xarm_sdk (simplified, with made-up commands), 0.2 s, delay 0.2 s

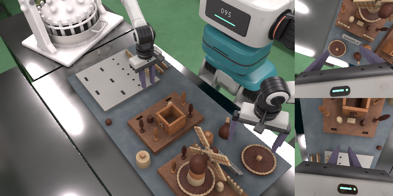R 442 -123 120, 1 1 -100, 100 -7 0, 34. L 380 360 180, 0 0 -100, 50 -86 0, 128. Base. Camera 910 545 997, -36 -53 -77, -78 62 -6
right.set_servo_cartesian([442.0, -123.0, 120.3, 179.8, -0.8, 86.2])
right.set_gripper_position(224)
left.set_servo_cartesian([379.8, 360.2, 180.5, -179.7, 0.0, 30.2])
left.set_gripper_position(850)
base.move(0.0, 0.0, 0.0)

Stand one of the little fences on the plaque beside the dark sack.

right.set_servo_cartesian([380.2, -204.3, 108.7, 180.3, -0.1, 84.9])
left.set_servo_cartesian([380.0, 360.3, 180.5, -179.7, 0.0, 30.2])
base.move(-0.1, 0.0, 0.0)
